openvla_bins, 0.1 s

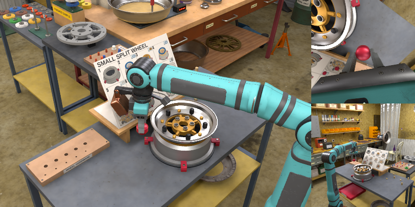R -48 80 1230, -3 80 60, -10 59 -80, 41. Base. Camera 986, 2 -80 -60

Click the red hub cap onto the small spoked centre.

146 120 140 127 129 129 82 128 128 128
